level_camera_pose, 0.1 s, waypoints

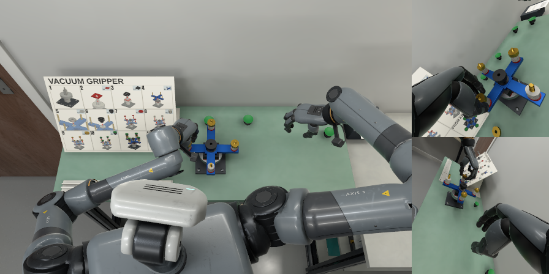R 292 930 489, 0 100 1, -86 -1 50, 36, tips 17 21 123, 26 73 125, 6 73 125, -13 40 67. L -54 989 477, 0 100 -1, -40 -1 -91, 22, tips 17 -26 124, 25 -63 125, 6 -66 124, -13 -40 66. Camera 1141, 0 89 45, 100 0 0
R573732372500600501414499550036t500500500i500500500m500500500r500500500 L486747369500600499460499409022t500500500i500500500m500500500r500500500

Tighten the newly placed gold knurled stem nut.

R573733372500600501414500550037i500501500r500500499 L486747369501600499423500436001t502480494i499509497m500509497r500500498
